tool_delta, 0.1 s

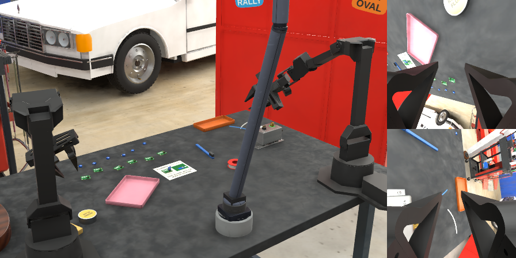R 202 639 1820, -73 64 24, -40 -68 61, 30. L -362 666 1337, 35 89 30, -90 41 -18, 42. Camera 783, 0 38 93, 100 1 0

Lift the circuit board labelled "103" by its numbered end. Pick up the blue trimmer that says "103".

R513506538513497470500 L489506509488505541500
